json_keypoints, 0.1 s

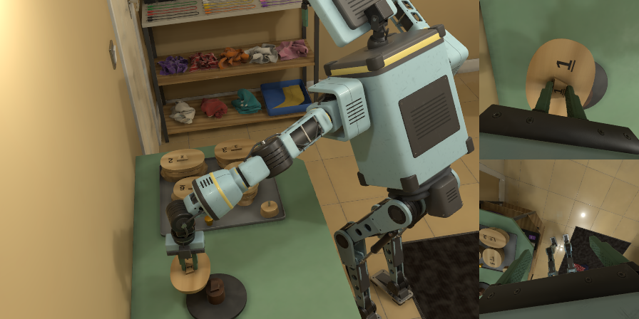R 513 -102 462, 0 0 -100, 0 -100 0, 110. L 49 865 120, 0 0 -100, -57 -82 0, 25. Base. Camera -1004 1352 1395, 66 -44 -61, -60 -79 -8
{"right": {"points": [512.7, -102.0, 582.5, 512.8, -36.9, 462.5, 512.9, -166.9, 462.4]}, "left": {"points": [49.8, 864.3, 239.9, 36.4, 846.2, 119.9, 62.3, 883.3, 119.9]}, "base": [0.0, 0.0, 0.000]}

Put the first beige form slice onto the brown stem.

{"right": {"points": [512.7, -102.0, 582.4, 512.8, -36.9, 462.5, 512.9, -166.9, 462.4]}, "left": {"points": [27.2, 853.2, 236.9, 21.0, 845.3, 116.9, 32.4, 861.7, 116.9]}}
